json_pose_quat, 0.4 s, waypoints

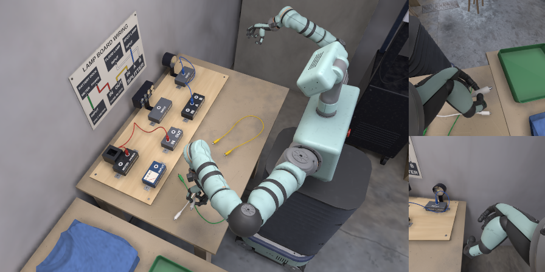R 470 -401 1082, 23 52 -82, 91 -41 0, 24, tips 13 14 90, 13 65 92, 5 36 62. L 344 450 1032, 31 63 -71, 82 20 54, 2, tips 15 -27 91, 15 -46 92, 6 -38 52. Base. Camera 93 855 2120, 26 -51 -82, -89 -45 0
{"right": {"position": [0.470, -0.401, 1.082], "rotation": [0.162, -0.801, -0.520, -0.248], "gripper": 0.024, "thumb": [0.013, 0.014, 0.090], "index": [0.013, 0.065, 0.092], "middle": [0.005, 0.036, 0.062]}, "left": {"position": [0.344, 0.450, 1.032], "rotation": [0.046, -0.507, -0.775, -0.376], "gripper": 0.002, "thumb": [0.015, -0.027, 0.091], "index": [0.015, -0.046, 0.092], "middle": [0.006, -0.038, 0.052]}, "base": [0.000, 0.000, 0.000]}

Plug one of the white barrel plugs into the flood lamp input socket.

{"right": {"thumb": [0.013, 0.014, 0.091], "index": [0.013, 0.065, 0.091], "middle": [0.005, 0.037, 0.061]}, "left": {"position": [0.354, 0.432, 1.084], "rotation": [-0.040, -0.399, -0.834, -0.380], "gripper": 0.000, "thumb": [0.017, -0.042, 0.083], "index": [0.019, -0.031, 0.081]}}
